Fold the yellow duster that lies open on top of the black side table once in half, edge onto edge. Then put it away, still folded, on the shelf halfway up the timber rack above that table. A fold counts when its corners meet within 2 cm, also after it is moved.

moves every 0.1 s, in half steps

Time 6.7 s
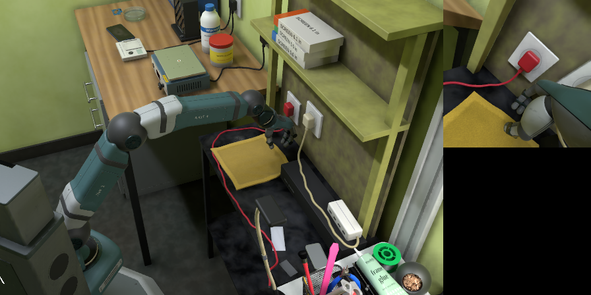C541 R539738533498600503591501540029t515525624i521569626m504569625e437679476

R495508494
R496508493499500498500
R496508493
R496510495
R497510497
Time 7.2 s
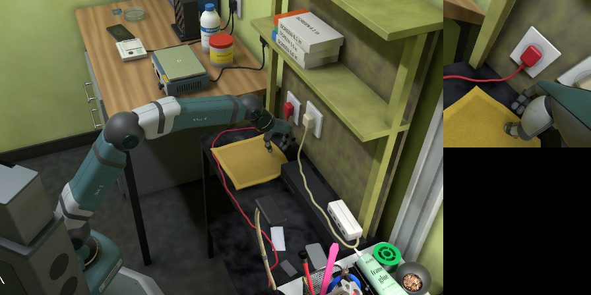C541 R538741531499600503591500541029t515525624i521569626m504569625e435678475

R497510497
R496512495
R497512497
R497510497
R497512497
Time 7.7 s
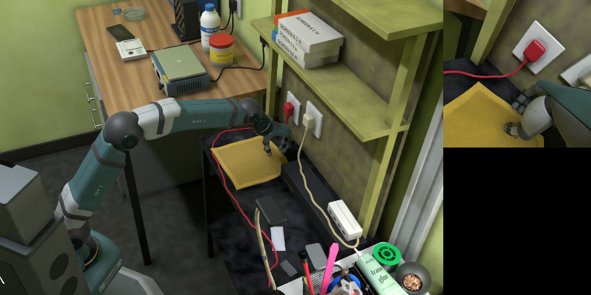C541 R537743530499600503591500541029t515525624i521569626m504569625e435677475

R496512495
R501498502
hold
Rt499498500i500500499m500501500
Rt500499500
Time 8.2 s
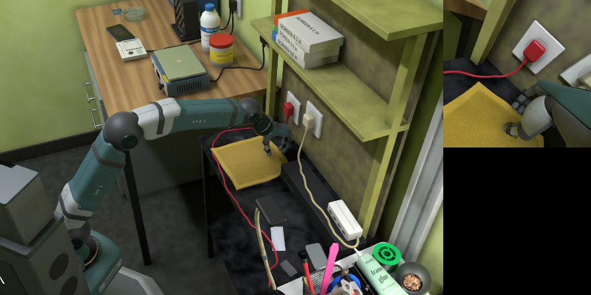C541 R538743530499600503591500541030t515524624i521569625m504569625e435677475

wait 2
R500502500t500505500i500497500m500496500
hold
R500504500i500497501m500495500
Rt500504500i500497500m500495500
Rt500504500i500496500
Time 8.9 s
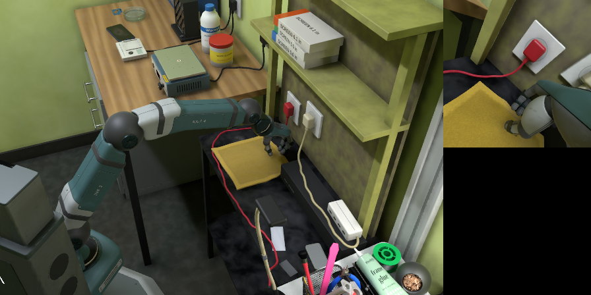C541 R538744530499600503591500541021t515529624i521566625m504564625e435677475

Rt500504500i500495500m500496500
R500504500t500505500m500496500
Rt500505500i500495500m500496500
Rt500505500i500495500m500496500
Rt500505500i500495500m500496500
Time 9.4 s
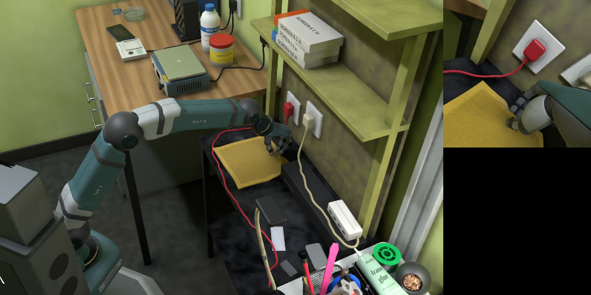C541 R538744530499600503591500541009t515534625i521559625m504558625e435677475

Rt500506500i500495500m500496501
Rt500506500i500494500m500496501
Rt500507499i500494500m500495500
Rt500509499i500493499m500494500
Rt500504499i500492498m500494499
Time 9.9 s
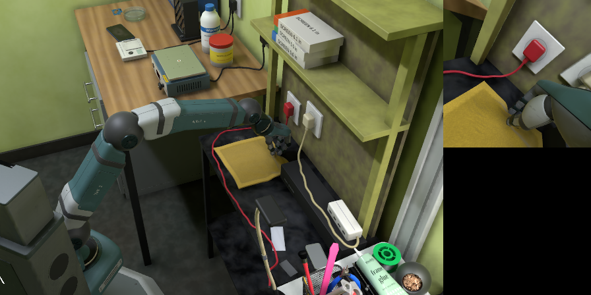C541 R538743530499600503591500541001t515537626i521554627m504553626e435677475

Rt500508498i499494498m500498499
Rt501515495i499490496m500496497
R498504501t501521493i498486495m500494497
Rt502523492i498485494m500493497
R500504500
hold
Rm501494497
Rt502522492
R496494498
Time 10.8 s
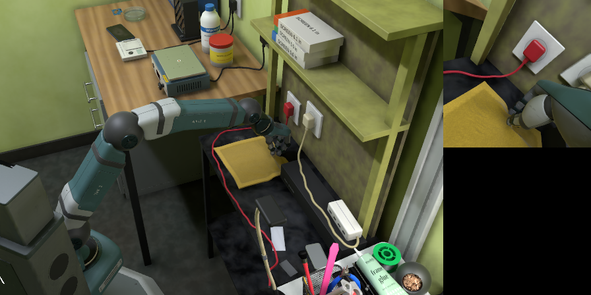C541 R537743530499600503591500541000t515537626i521553626m503551626e435677475

R484484493
R469476487
R454472478i499485494
R444480473
R439488473
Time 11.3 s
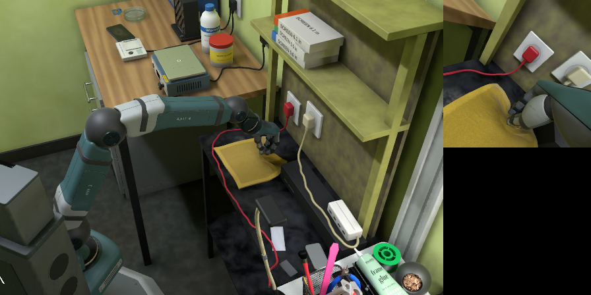C541 R527738525499600503591500541000t515537626i521553626m503551626e426671470

R437496474
R436500473
R443502475
R455502480498500501500
R471500487
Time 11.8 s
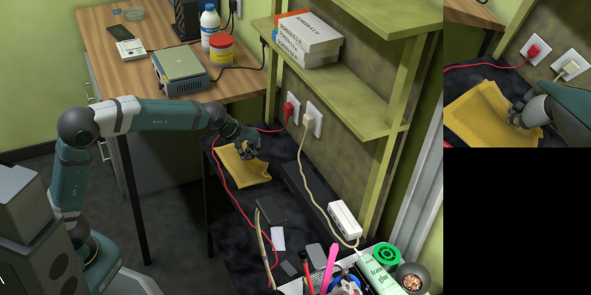C541 R512738519499600503591500541000t515537626i521553626m503551626e412665464

R486500493
hold
hold
R500500500500500500500
hold
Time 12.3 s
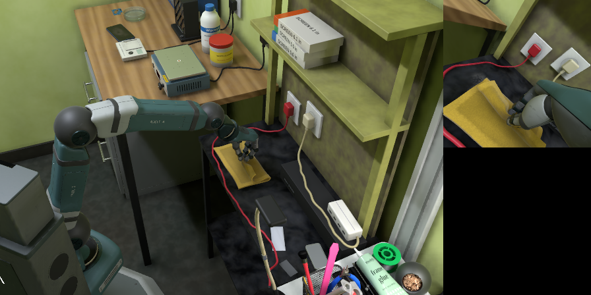C541 R511738518498600503591500541000t515537626i521553626m503551626e411664463

hold
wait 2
Rt501514495i500493497m501501498
Rt500493499i501512501m501512500
Rt500474500i500527500m500529501
Rt500470499i499526499m500524500
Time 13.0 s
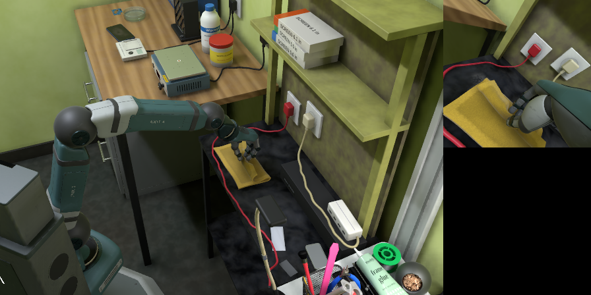C541 R511738518498600503591500541019t515530625i522564627m504564626e411664463

Rt500478498i499518498
Rt500491499i500510499m500510499
hold
hold
hold
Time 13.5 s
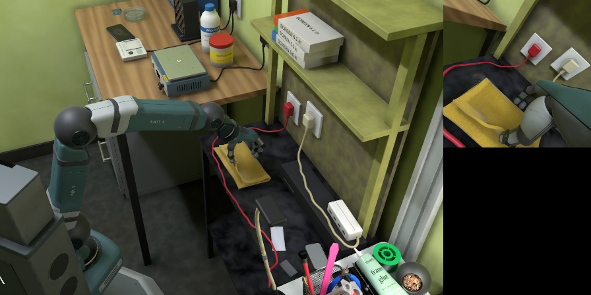C541 R511738518498600503591500541061t515509625i521584626m504584625e411664463

hold
hold
hold
R507496505496500508500
R515490509491500518500
R522490511488500523500
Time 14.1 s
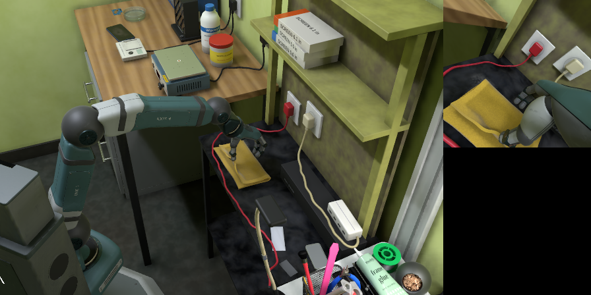C541 R513737519490600499591509541061t515509625i521584626m504585625e414665465

R525492511486500524500
R525496511488500526500
R523498512488500526500
R522498511488500523500
R520502509488500523500
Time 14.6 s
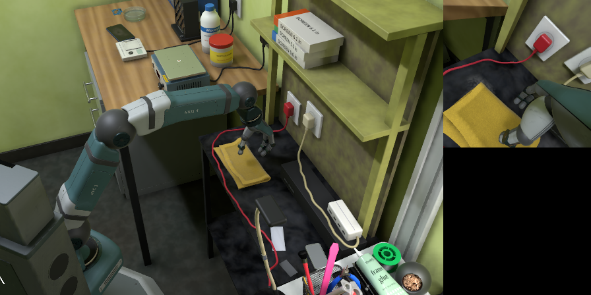C541 R518736522468594488586534538061t515509625i521584626m504585625e431674473

R511508504488500523500
R500516500489500522500
R481512492491500515500
R463504484
R452496480
